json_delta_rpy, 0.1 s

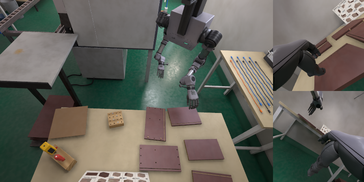R 61 -96 684, 51 34 -79, 66 44 61, 96, tips 15 -12 123, 26 105 124, 5 106 125, -16 106 122, -40 102 103. L 355 350 868, 31 32 -89, -67 -59 -45, 45, tips 15 -16 125, 23 -77 126, 5 -76 125, -13 -76 121, -34 -77 110. Base. Camera 1132 379 1855, -48 -37 -79, -65 76 3

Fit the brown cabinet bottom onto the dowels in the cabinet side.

{"left": {"position": {"x": -3.2, "y": -8.0, "z": -5.5}, "rotation": {"roll": 2.4, "pitch": -2.7, "yaw": 0.3}, "grip": 0.41, "thumb": {"thumb_x": 0.0, "thumb_y": -2.9, "thumb_z": -1.0}, "index": {"index_x": -0.1, "index_y": 1.8, "index_z": -0.5}}}
